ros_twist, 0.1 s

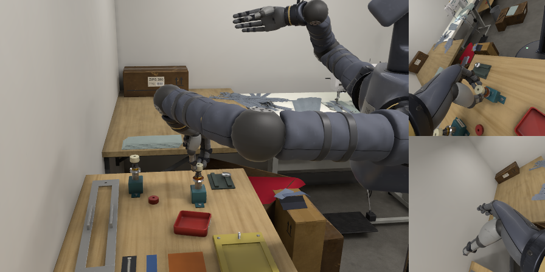R 462 -291 462, 91 37 -17, 37 -93 -4, 96, tips 15 -12 123, 21 106 124, 4 106 125, -13 107 122, -28 104 102. L 534 51 106, 0 1 -100, 37 93 1, 17, tips 14 -30 124, 24 -62 125, 6 -62 125, -10 -41 57, -21 -41 53. Base. Camera 345 1055 545, 16 -93 -33, -98 -17 1

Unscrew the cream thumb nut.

right_twist: {linear: {x: 0.000, y: 0.000, z: 0.000}, angular: {x: 0.00, y: 0.00, z: 0.00}}
right_gripper: {position: 0.096}
right_thumb: {thumb_x: 0.000, thumb_y: 0.000, thumb_z: 0.000}
right_index: {index_x: 0.000, index_y: 0.000, index_z: 0.000}
right_middle: {middle_x: 0.000, middle_y: 0.000, middle_z: 0.000}
right_ring: {ring_x: 0.000, ring_y: 0.000, ring_z: 0.000}
right_little: {little_x: 0.000, little_y: 0.000, little_z: 0.000}
left_twist: {linear: {x: 0.000, y: 0.003, z: -0.007}, angular: {x: 0.00, y: -0.01, z: 1.86}}
left_gripper: {position: 0.002}
left_thumb: {thumb_x: 0.000, thumb_y: 0.000, thumb_z: 0.000}
left_index: {index_x: 0.000, index_y: 0.000, index_z: 0.000}
left_middle: {middle_x: 0.000, middle_y: 0.000, middle_z: 0.000}
left_ring: {ring_x: 0.000, ring_y: 0.000, ring_z: 0.000}
left_little: {little_x: 0.000, little_y: 0.000, little_z: 0.000}
cmd_vel: {linear: {x: 0.000, y: 0.000}, angular: {z: 0.00}}
